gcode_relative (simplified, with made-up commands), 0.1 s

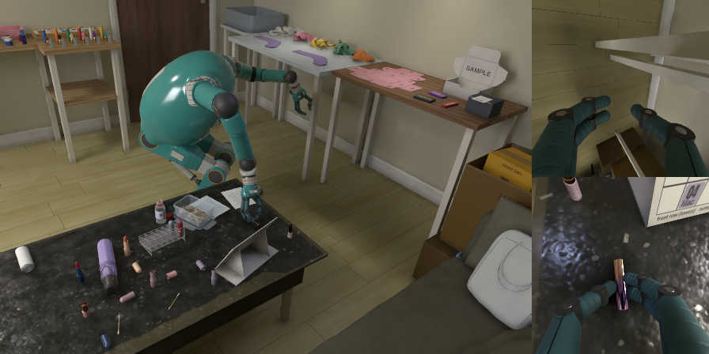R 393 -503 430, 22 -38 -90, -72 -69 12, 11, tips 0 -14 145, 12 12 147, -12 17 147. L 560 414 575, 47 19 -86, 67 56 48, 27, tips 0 23 145, 12 -21 146, -12 -21 146. Base. Camera 548 -1840 1438, -8 85 -51, 99 13 6

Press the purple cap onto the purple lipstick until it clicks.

T1 G91 G1 X0.0 Y0.0 Z0.0 A0.0 B0.0 C0.0 S0.0
T2 G91 G1 X0.0 Y0.0 Z0.0 A0.0 B0.0 C0.0 S27.9
